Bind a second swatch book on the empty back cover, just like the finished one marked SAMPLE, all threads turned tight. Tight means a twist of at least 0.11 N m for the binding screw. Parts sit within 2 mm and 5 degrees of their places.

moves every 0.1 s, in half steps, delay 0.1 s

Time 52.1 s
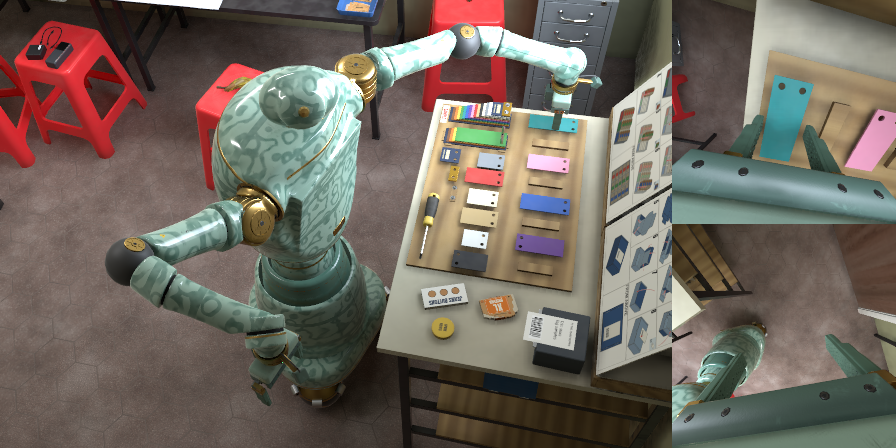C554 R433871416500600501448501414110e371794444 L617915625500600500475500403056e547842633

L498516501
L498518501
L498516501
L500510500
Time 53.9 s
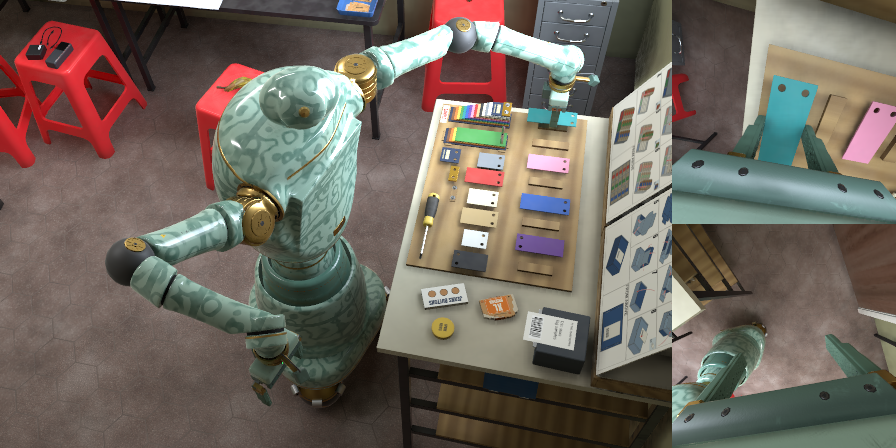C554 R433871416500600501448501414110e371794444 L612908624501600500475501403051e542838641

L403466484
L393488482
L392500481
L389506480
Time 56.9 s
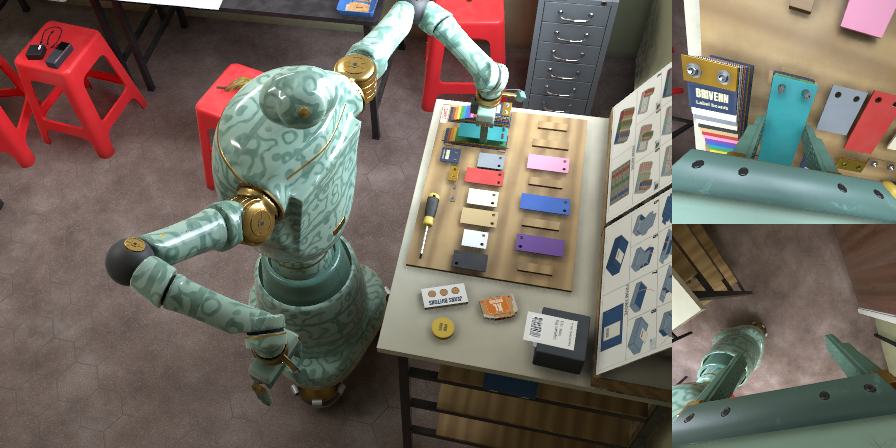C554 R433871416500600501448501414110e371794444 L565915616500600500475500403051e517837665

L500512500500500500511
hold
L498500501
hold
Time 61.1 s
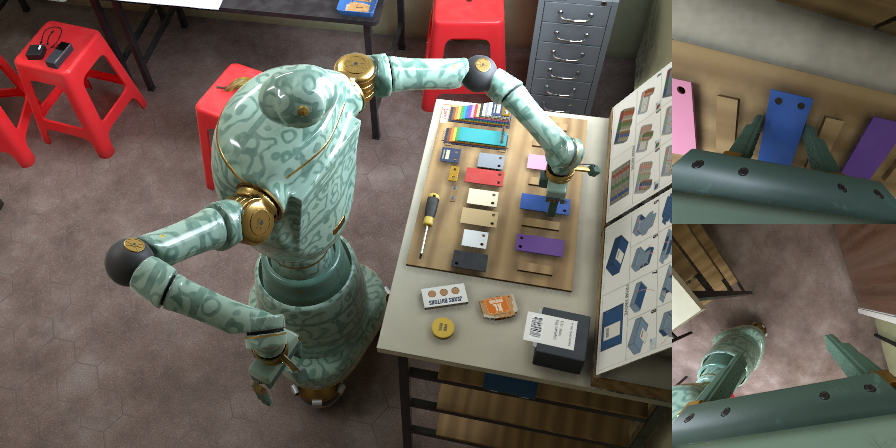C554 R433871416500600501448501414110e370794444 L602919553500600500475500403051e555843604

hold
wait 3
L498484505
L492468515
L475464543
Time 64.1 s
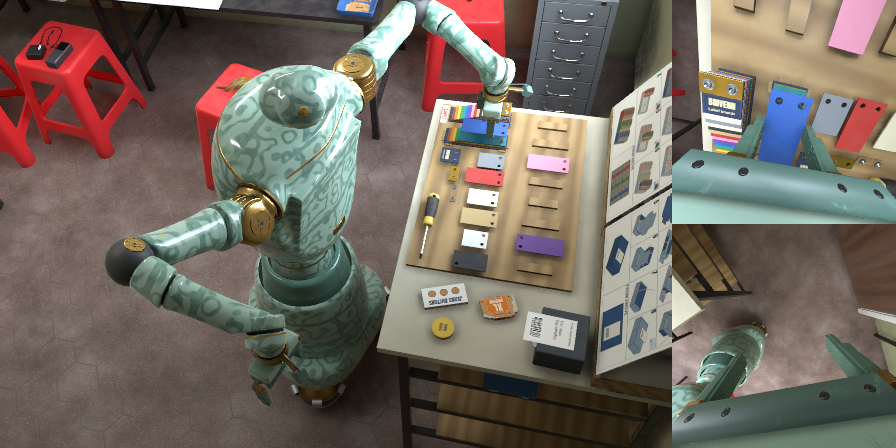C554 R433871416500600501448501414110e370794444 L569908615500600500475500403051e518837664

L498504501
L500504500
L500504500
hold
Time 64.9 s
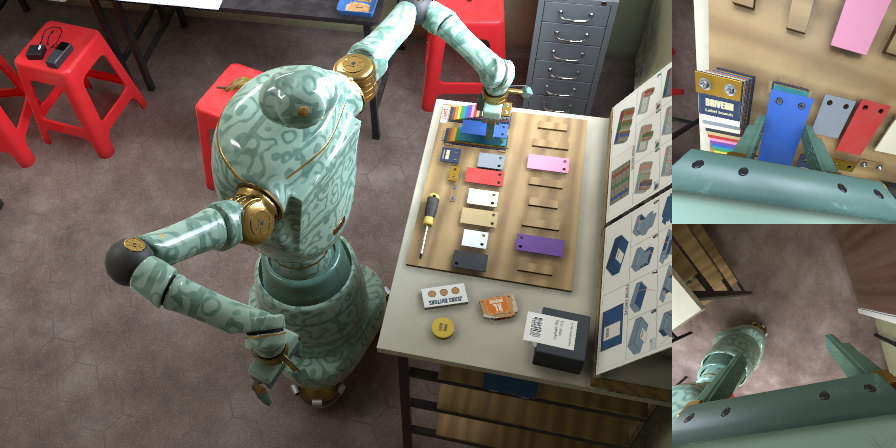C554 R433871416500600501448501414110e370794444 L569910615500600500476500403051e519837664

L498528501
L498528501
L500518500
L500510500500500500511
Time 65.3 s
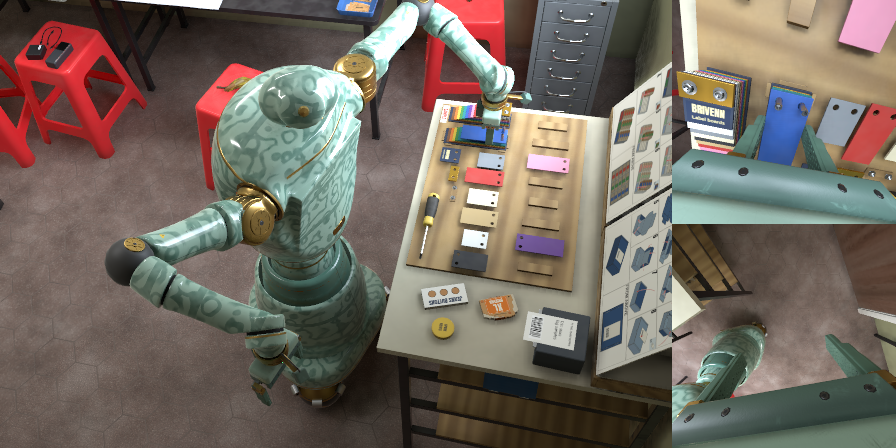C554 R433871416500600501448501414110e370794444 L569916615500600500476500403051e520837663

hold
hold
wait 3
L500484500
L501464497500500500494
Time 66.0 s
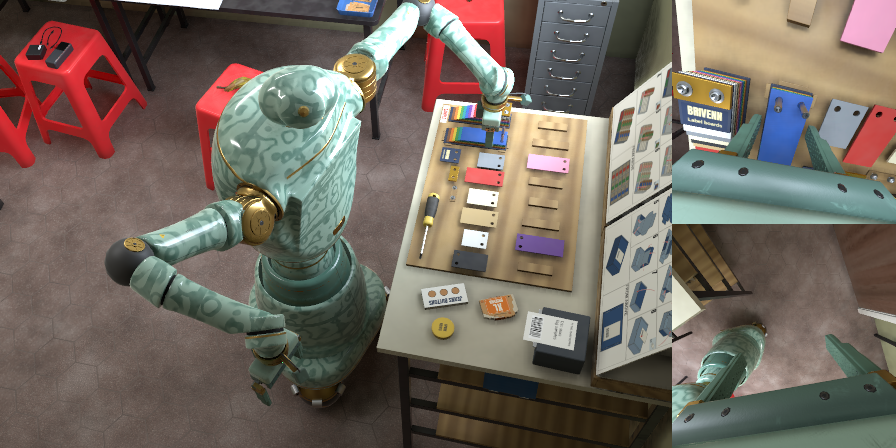C554 R433871416500600501448501414110e370794444 L569916615500600500476500403062e520837663

L503444480500494500500
L505436459500484500500
L512458430500458500500
L517490409500434500500
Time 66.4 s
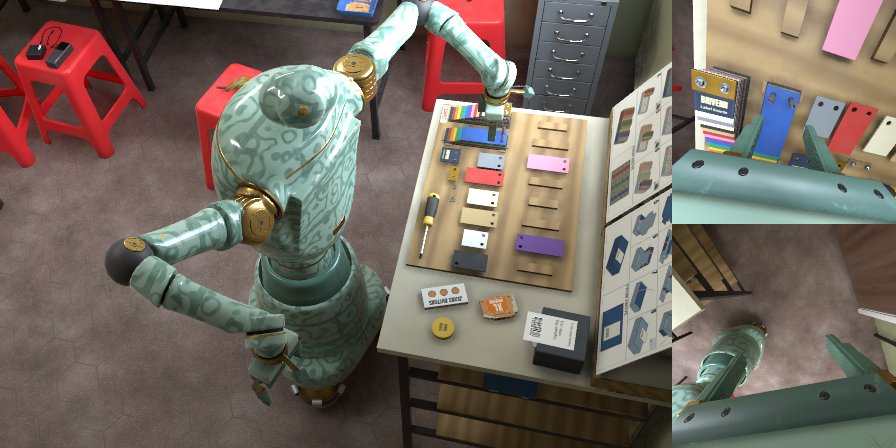C554 R433871416500600501448500414110e370794444 L570904608501600500486500401056e524836661

L518506406501422502500e570492440
L516508415500418500500e562490437
L515504422499416498500e552492440
L513506427500416500500e545492444
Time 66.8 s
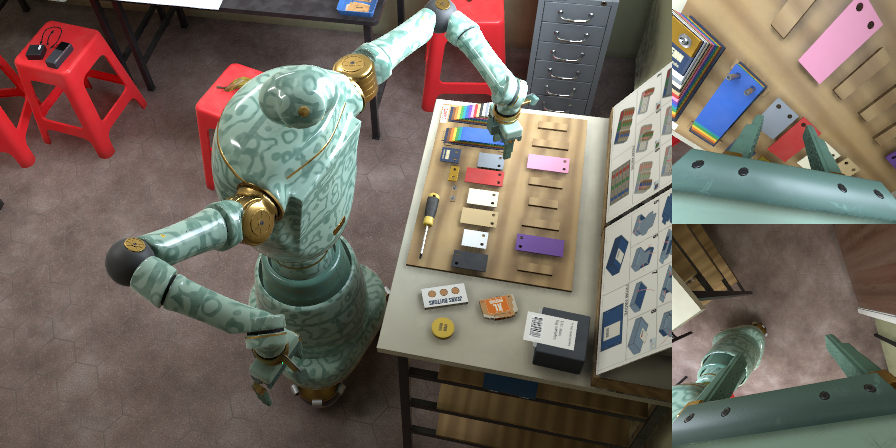C554 R433871416500600501448500414110e370794444 L574905589500600500543500410056e538835647

L512506430500414500500
L512504430499414498500
L512504433499414498500
L512504433500414500500
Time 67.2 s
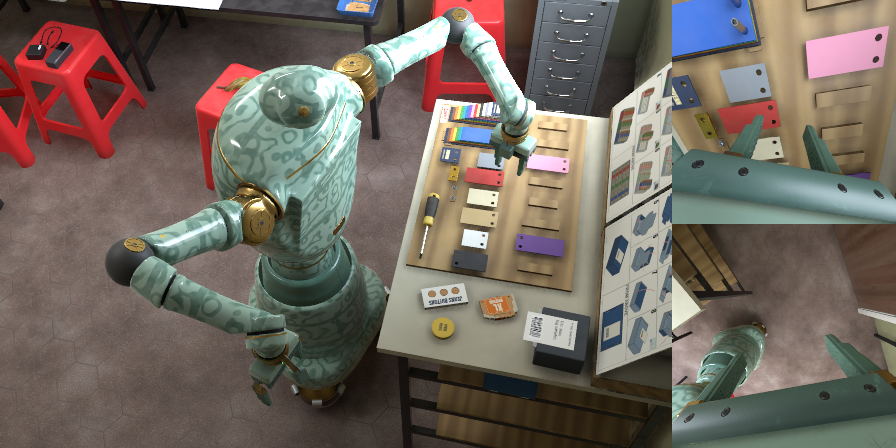C554 R433871416500600501448500414110e371794444 L577907573500600500589500454056e546833634

L512506433500414500500
L512504433499414498500e523486438
L512504433499414498500e522486431
L513504432499414498500e519486429
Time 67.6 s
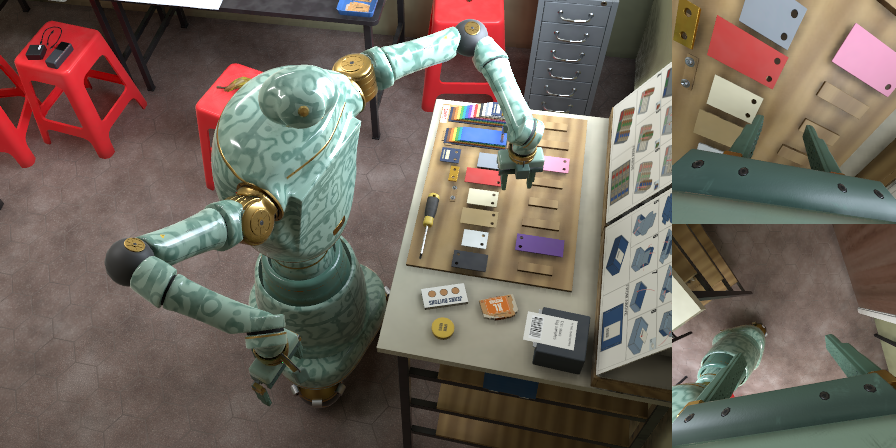C554 R433871416500600501448500414110e371794444 L580908558500600500598500517056e552831620

L513506427498414501500
L514504424497416499500
L515506417499416498500
L516506412500420500500
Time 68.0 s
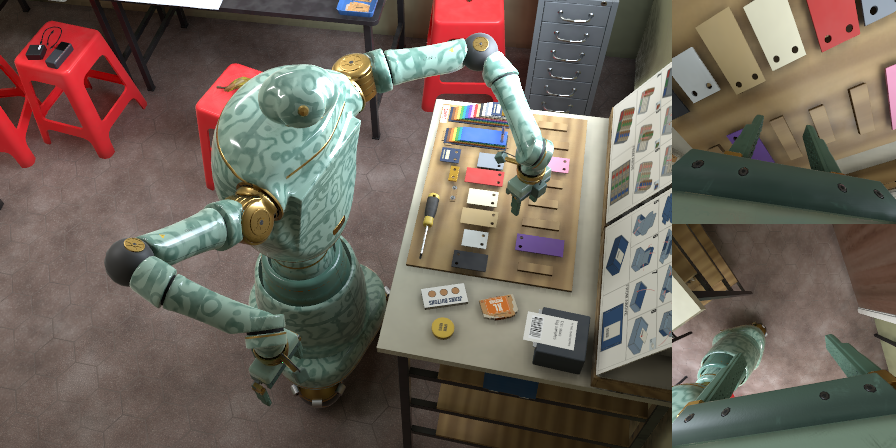C554 R433871416500600501448500414110e370794444 L583909542500600500568500574056e555830602

L515508413500430500500
L513508423499446498500
L509514450499470498500
L505520479499490498500
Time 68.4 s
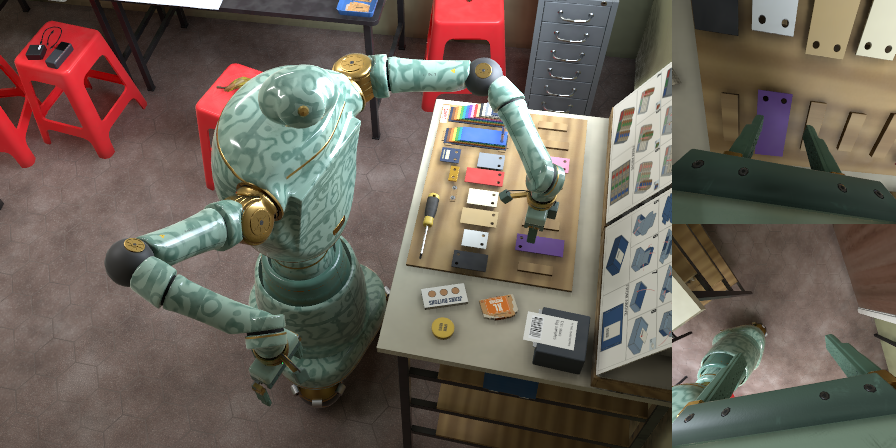C554 R433871416500600501448500414110e370794444 L586911524500600500527500596056e554832584

L502518495497498499500
L500512500
hold
hold
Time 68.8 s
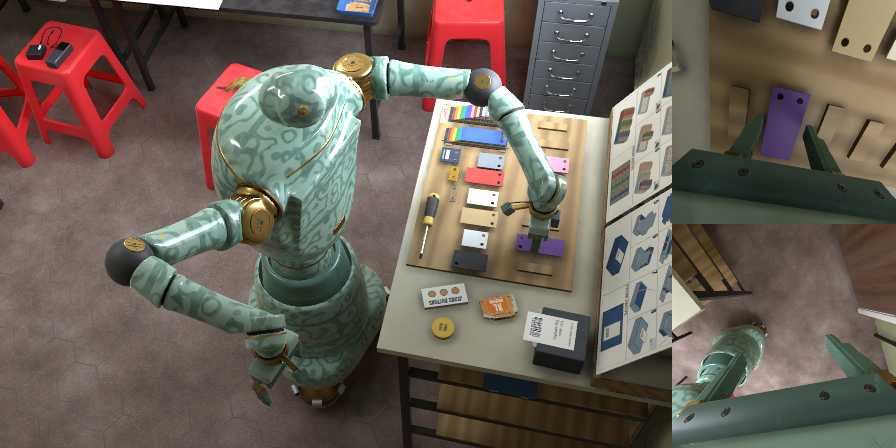C554 R433871416500600501448501414110e370794444 L587915523500600499525501597056e554835583

hold
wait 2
L498508501
L498516501
L498518501
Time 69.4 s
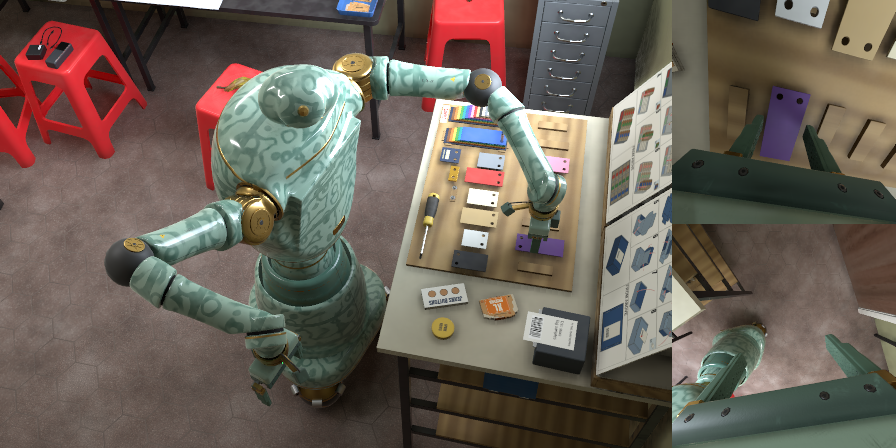C554 R433871416500600501448501414110e370794444 L586916523500600499525501597056e554836583

L500514500
L500510500
L500506500
L498504501
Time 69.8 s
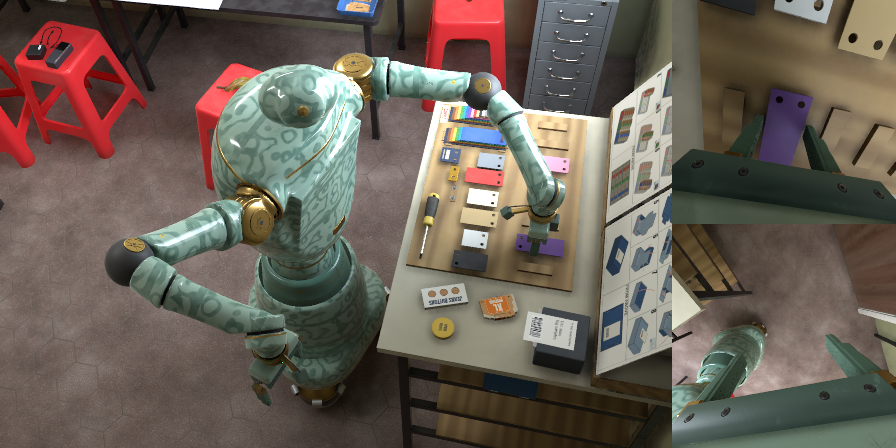C554 R433871416500600501448501414110e370794444 L587919523500600499525501597056e554837582

hold
hold
L501498502500500500486
hold
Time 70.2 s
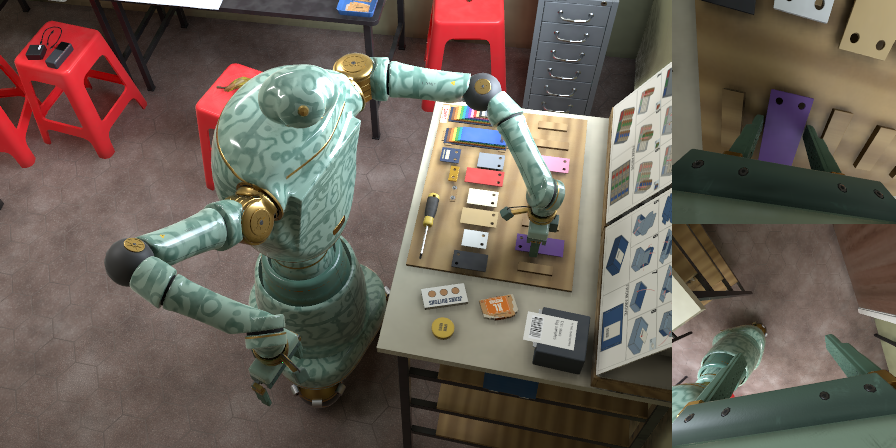C554 R433871416500600501448501414110e370794444 L586919523500600499525501597054e554837582

hold
hold
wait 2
L498484505e502482504
L495468516500504500500
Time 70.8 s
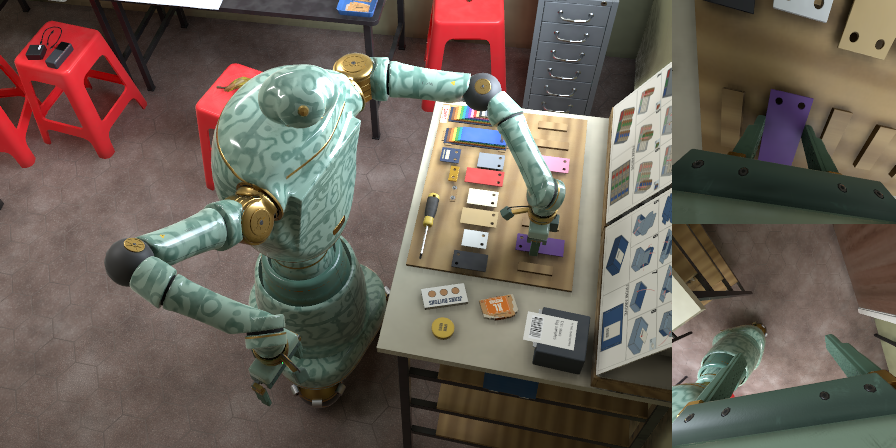C554 R433871416500600501448501414110e370794444 L587919523500600499525501597051e554837582

L490466549500526500500
L484474581500552500500
L483482595500572500500
L483486595501584502500
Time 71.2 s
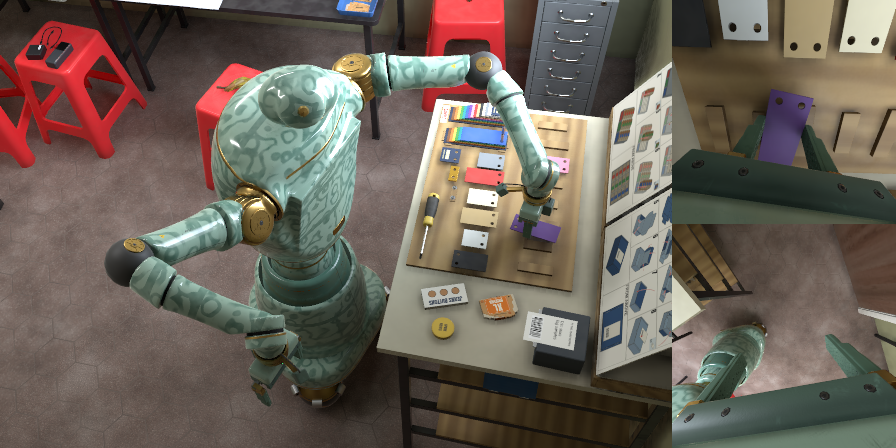C554 R433871416500600501448501414110e370794444 L584913538501600499557500583051e555831600

L483490586503586501500
L483492582503588501500
L485494578503588501500e482502577
L486494576501588502500e480502572
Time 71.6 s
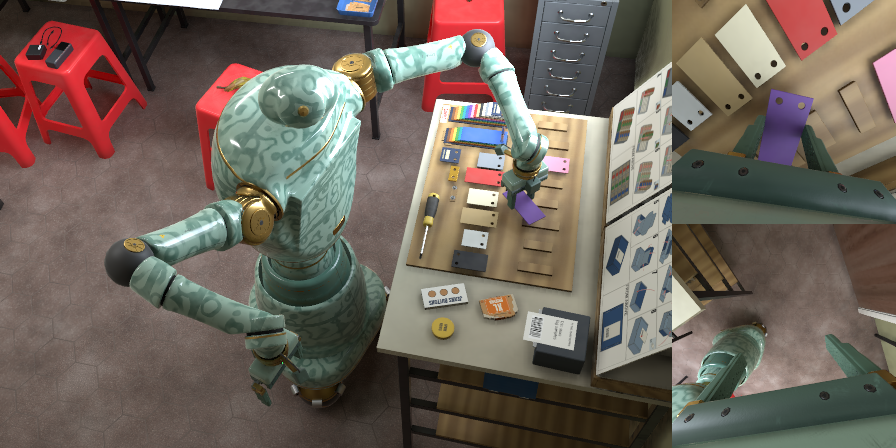C554 R433871416500600501448501414110e370794444 L580911556501600499595499531051e552832619

L486494571500588500500
L486494571500588500500
L486492571502588499500
L488492570503588501500
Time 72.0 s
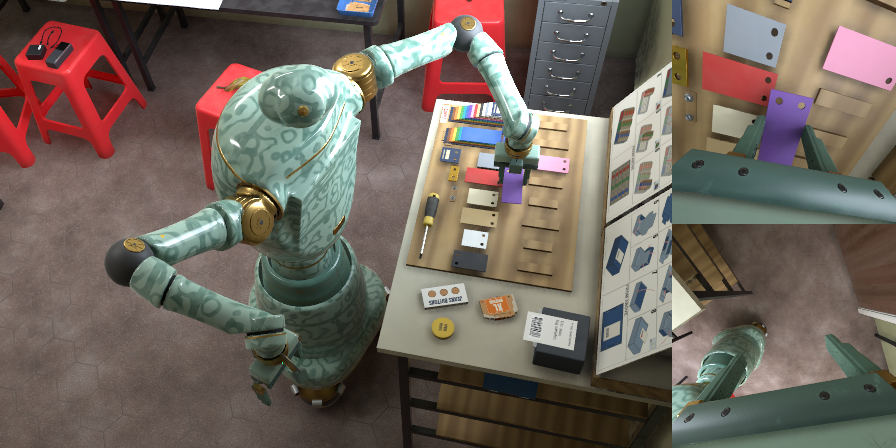C554 R433871416500600501448501414110e370794444 L577909571501600499594499466051e546834634

L488492570501590502500
L486494571500588500500
L485494574500586500500
L485492578500588500500
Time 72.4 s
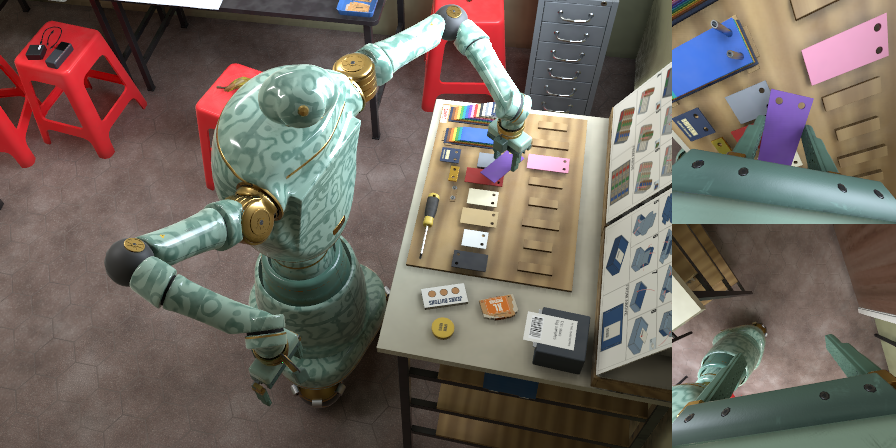C554 R433871416500600501448501414110e370794444 L574908587501600499552499414051e537836648

L484492585501586502500
L482490589500584500500
L483492586500572500500
L484492581502558499500
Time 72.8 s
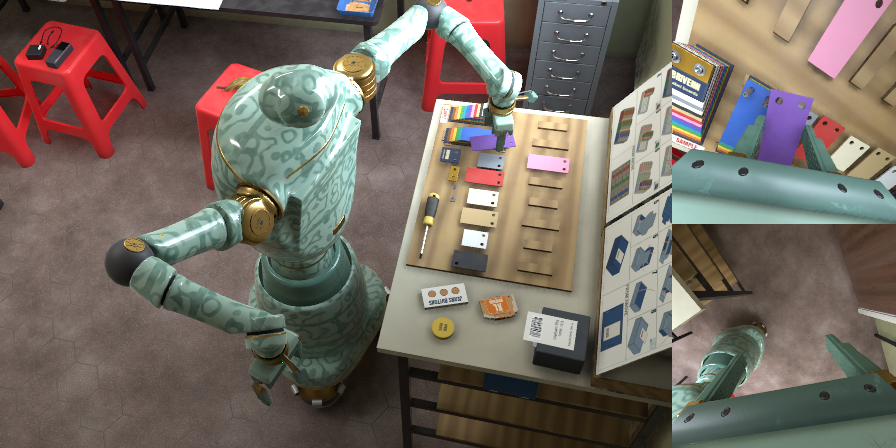C554 R433871416500600501448501414110e370794444 L570906606500600499493499400051e524836660

L490500558503536501500
L495506532501518502500
L498508513500508500500
L497508504
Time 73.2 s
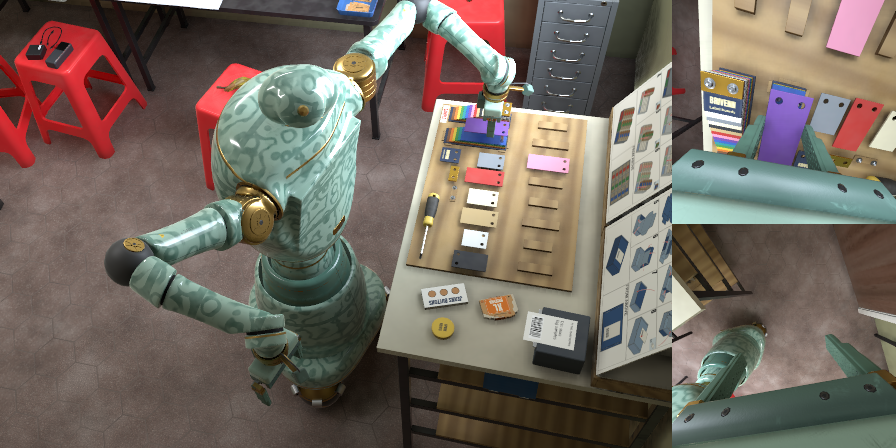C554 R433871416500600501448501414110e370794444 L569907614500600500475500403051e518836664

hold
hold
L500500500
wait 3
L500502500
L500504500
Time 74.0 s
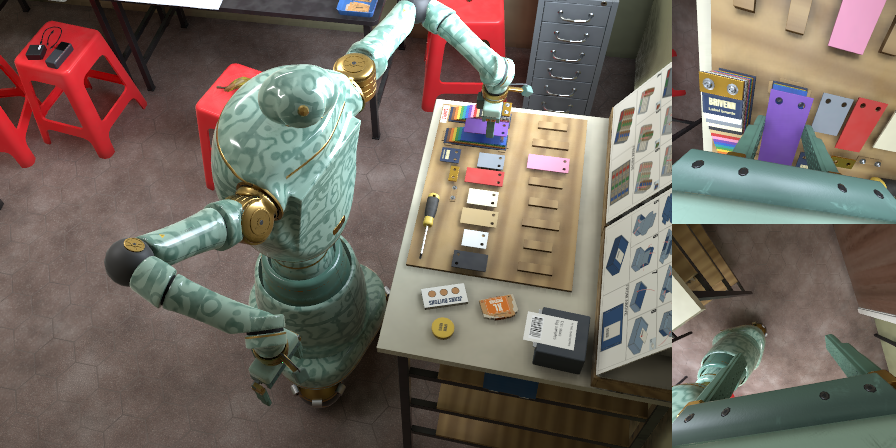C554 R433871416500600501448501414110e370794444 L569908615501600500475500403051e518836664

L498504501
L498504501
hold
L500502500
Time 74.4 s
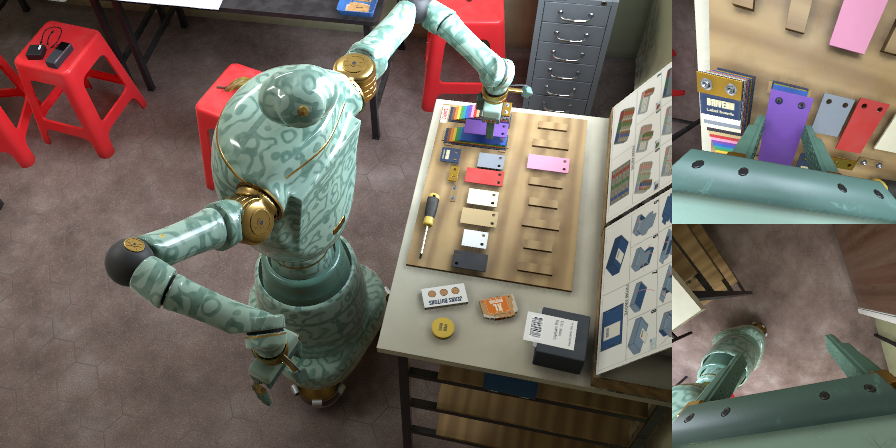C554 R433871416500600501448501414110e370794444 L568909615500600500475500403051e519836664

L500502500
hold
hold
L500510500
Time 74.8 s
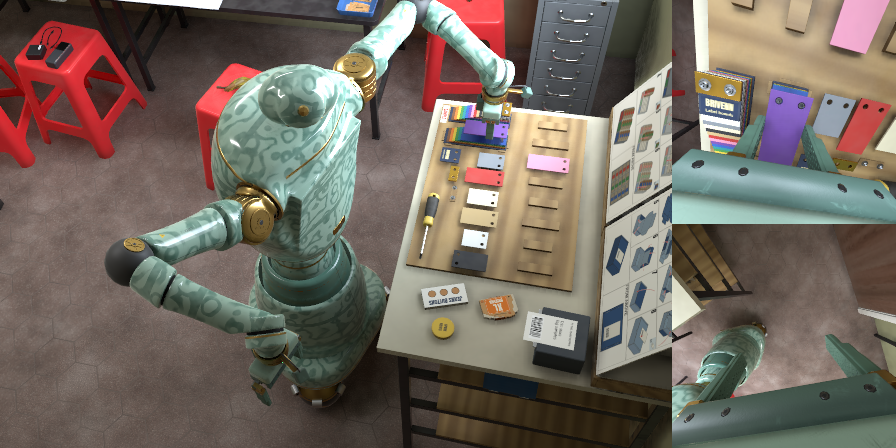C554 R433871416500600501448501414110e370794444 L569909615500600500475500403051e519836664

L500520500
L500526500
L498524501
L498516501
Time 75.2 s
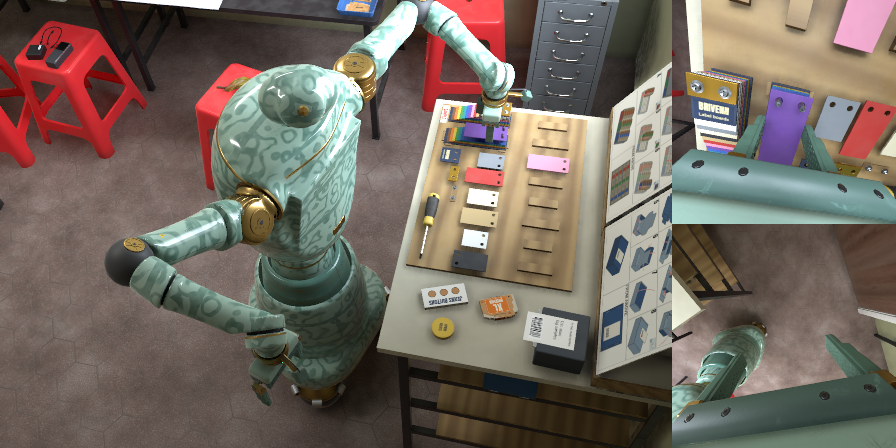C554 R433871416500600501448501414110e370794444 L569914615500600500475500403051e520837663

L500508500500500500511
L500504500
hold
hold
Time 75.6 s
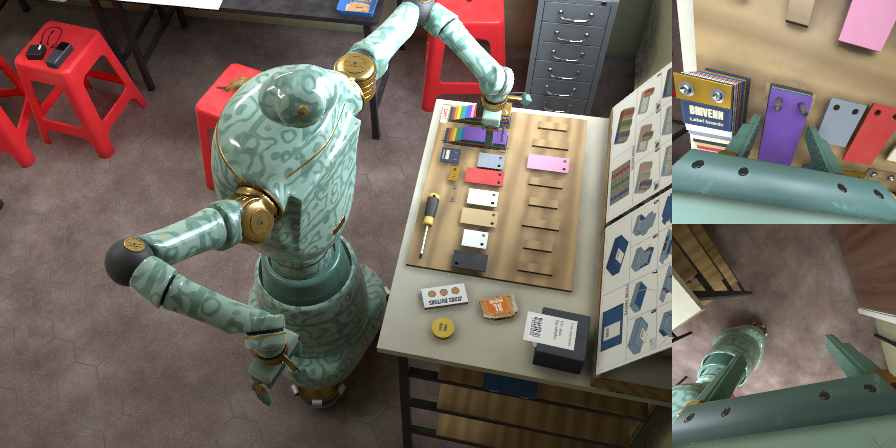C554 R433871416500600501448501414110e370794444 L569916615500600500475500403062e520837663

hold
hold
L500484500
L502466499
L515448490
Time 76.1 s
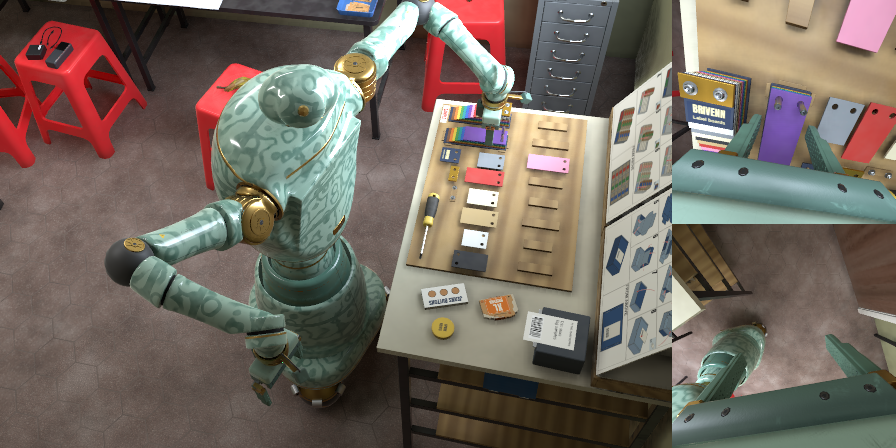C554 R433871416500600501448501414110e370794444 L569914615500600500475500403062e520837663

L533442478
L559468462
L576498448e574496443
L583514444
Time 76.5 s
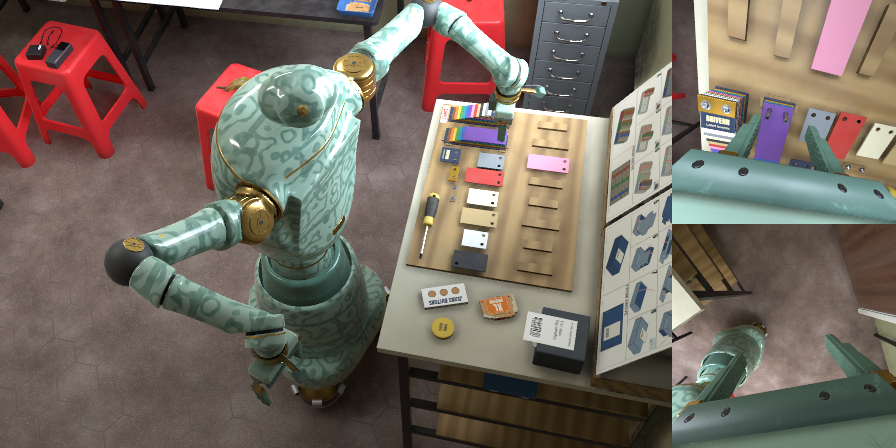C554 R433871416500600501448500414110e370794444 L580906607500600500475500403062e529836656

L587514442
L583518444
L583518444499500498494
L575518449
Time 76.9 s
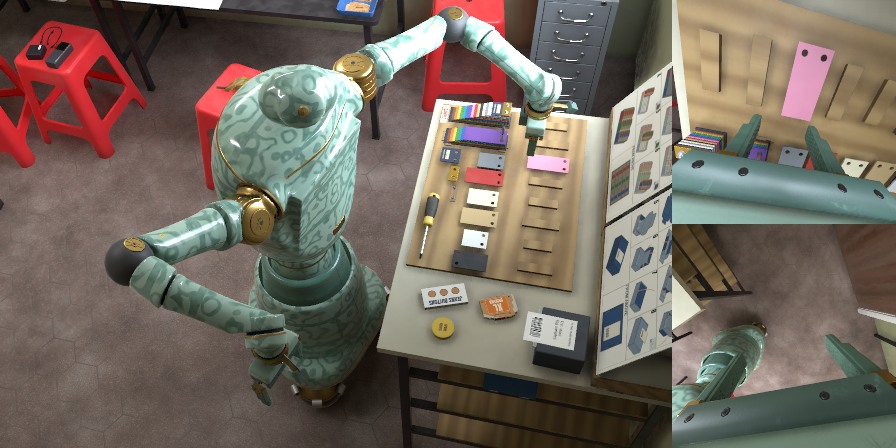C554 R433871416500600501448500414110e370794444 L599909595499600500475499403056e544836638

L562518458
L537520476
L517522489
L504518500e504500491
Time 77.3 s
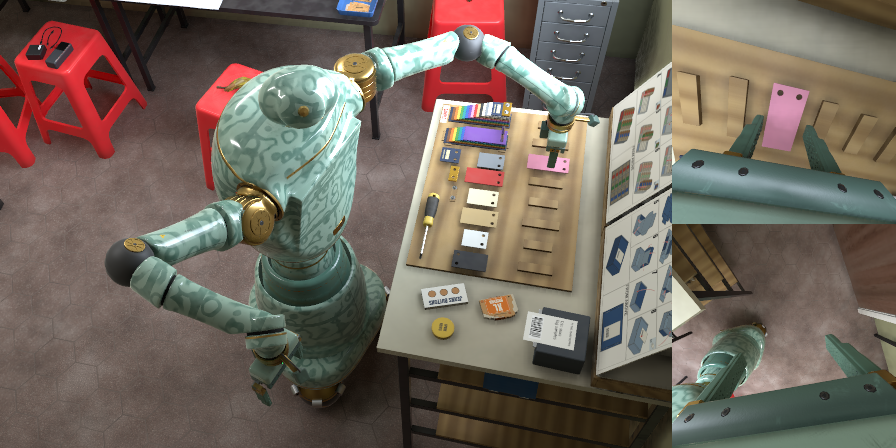C554 R433871416500600501448500414110e370794444 L608913588499600500475499403056e550840627

L501510502
L500504500
hold
hold
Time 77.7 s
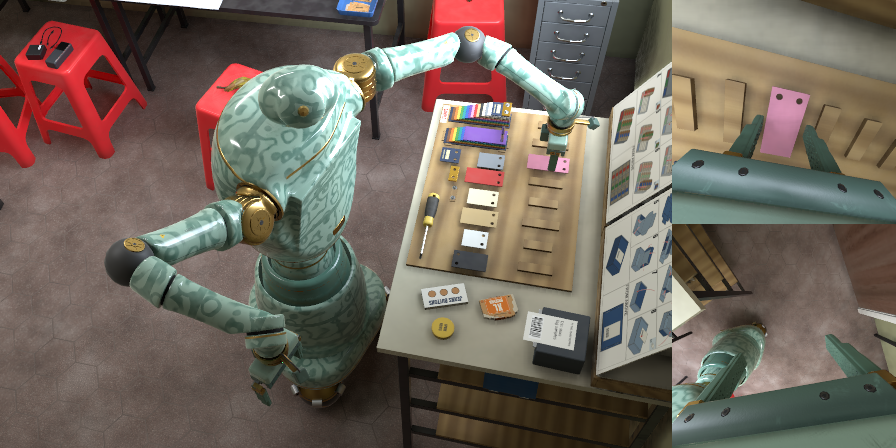C554 R433871416500600501448501414110e370794444 L608915588500600500475500403056e550839627

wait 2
L500506500
L500514500
L498518501
L498516501
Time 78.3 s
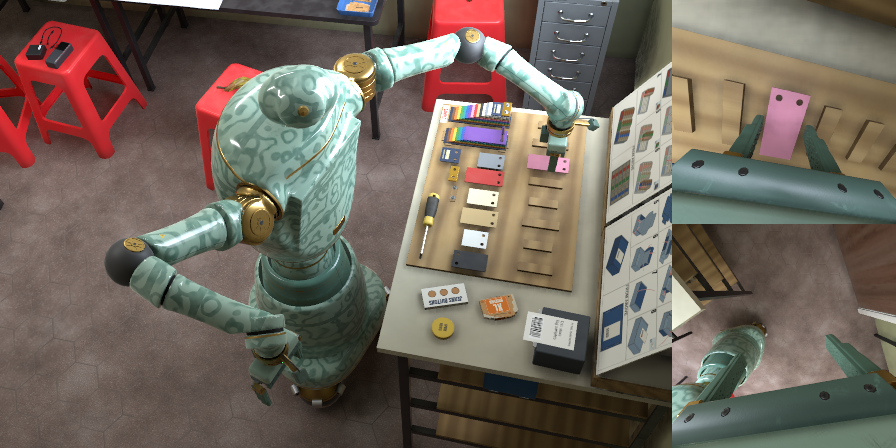C554 R433871416500600501448501414110e370794444 L608917588500600500475500403056e550840626

L500510500
L500506500
hold
hold
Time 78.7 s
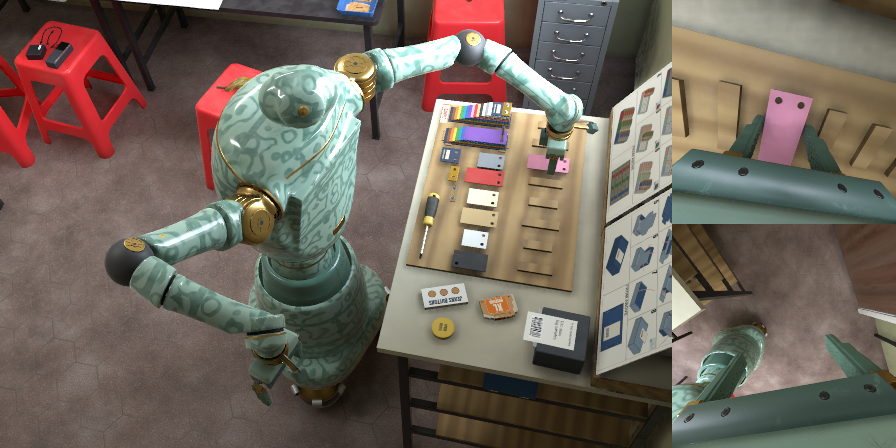C554 R433871416500600501448501414110e370794444 L608920588500600500475500403056e550841626

L498500501501500497486
hold
L501498502500500500500
hold
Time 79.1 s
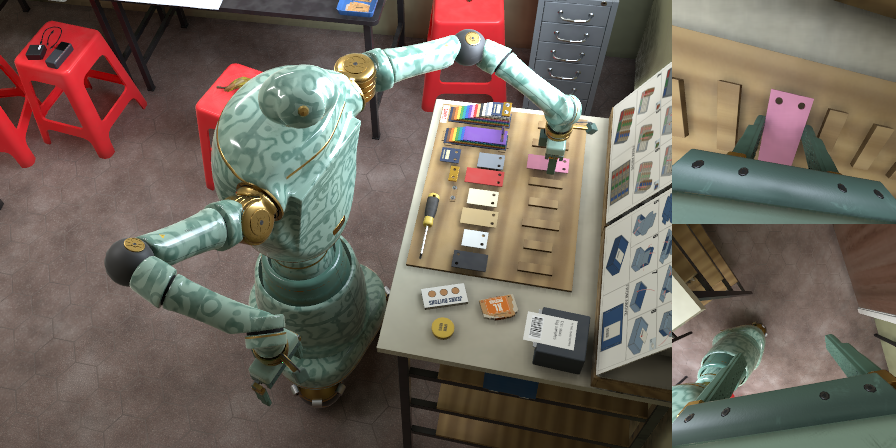C554 R433871416500600501448501414110e370794444 L608920588501600500475500403051e550841626

hold
hold
L498486501
L495468503
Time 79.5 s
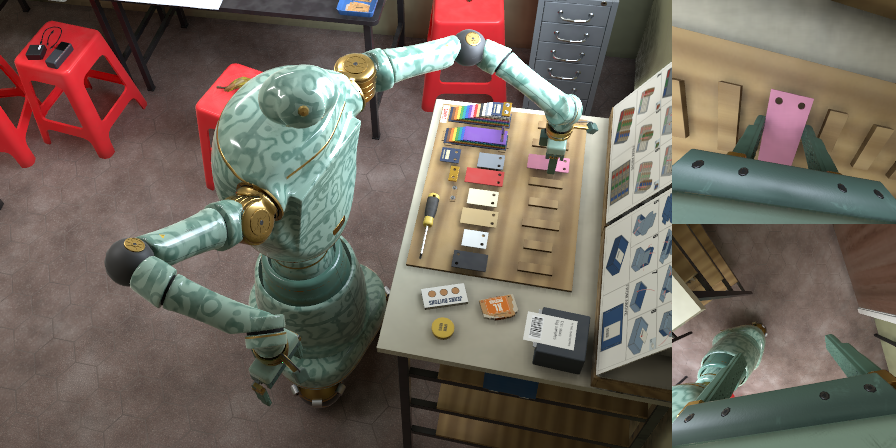C554 R433871416500600501448501414110e370794444 L608919589501600500475500403051e550841626

L480448513
L461436525
L440450541
L425472551
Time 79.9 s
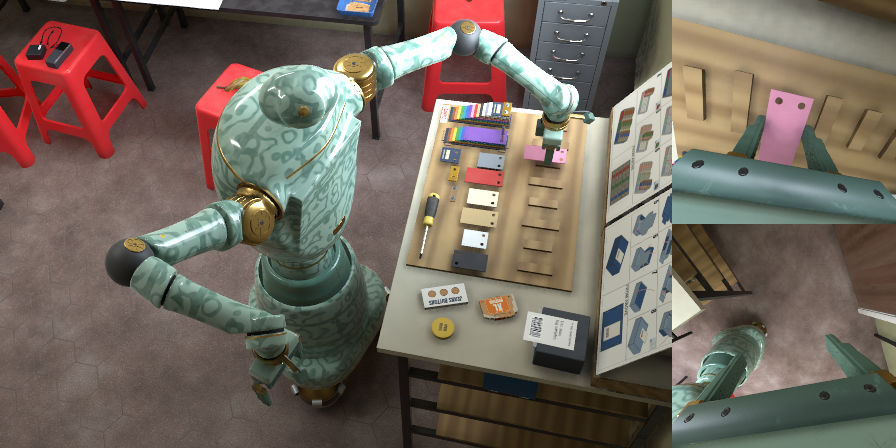C554 R433871416500600501448501414110e370794444 L602908592502600500475500403051e544836638

L417488556
L415496557
L415498557
L417498556500500504500
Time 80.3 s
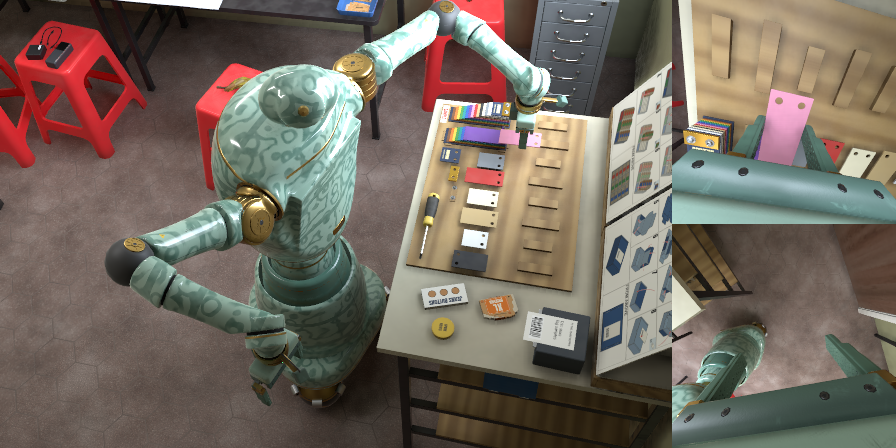C554 R433871416500600501448501414110e370794444 L585906604502600500475500403051e530836655

L426498549
L443500537
L463504524
L479510516
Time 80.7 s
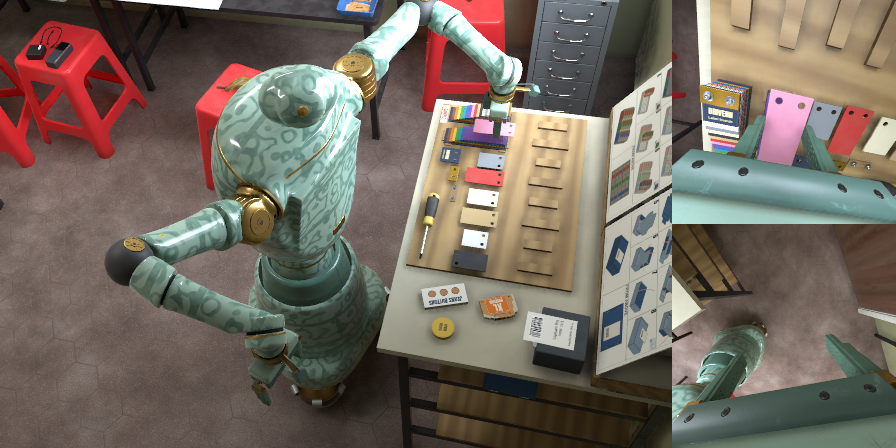C554 R433871416500600501448501414110e370794444 L572906613501600500475500403051e521836663

L490510507
L496508502
hold
hold
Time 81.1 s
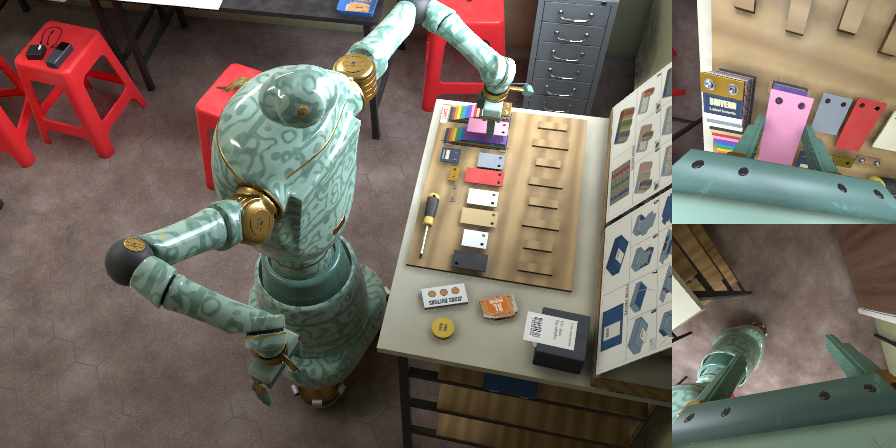C554 R433871416500600501448501414110e370794444 L569908615500600500475500403051e519836664

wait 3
L498502501
L498504501
L498504501
L500504500
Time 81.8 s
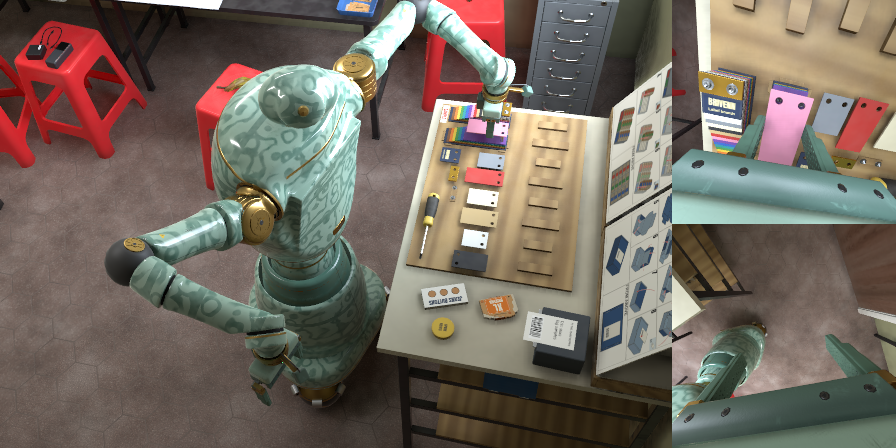C554 R433871416500600501448501414110e370794444 L569908615500600500475500403051e518836664

L500504500
L500504500
hold
hold
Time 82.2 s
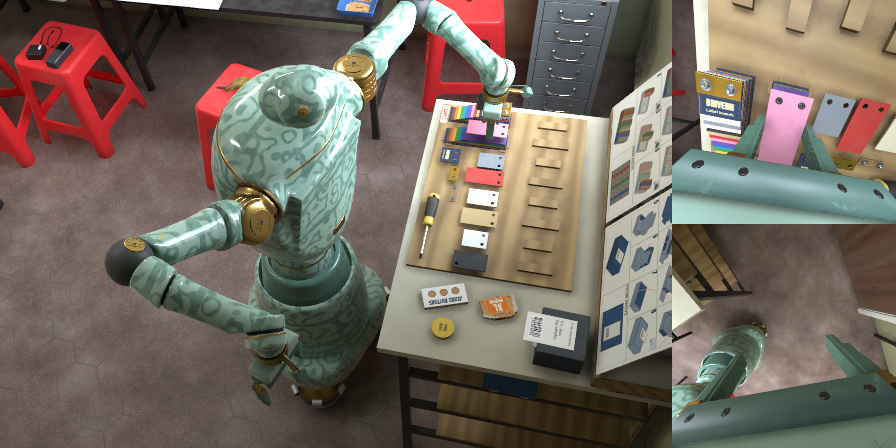C554 R433871416500600501448501414110e370794444 L569909615500600500475500403051e519836664

hold
L498508501
L498518501
L500522500
